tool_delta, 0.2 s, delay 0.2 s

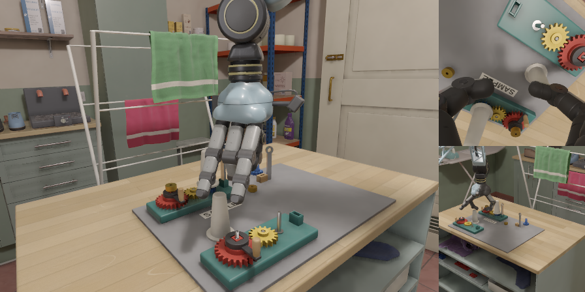R 46 191 497, 0 100 -1, -42 0 -91, 45, tips 0 -35 158, 30 124 157, 0 33 160, -30 121 161. Camera 1163, -1 26 97, 100 3 0

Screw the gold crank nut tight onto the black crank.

R479407511501500439501t500500500i500500500m500500500r500505496
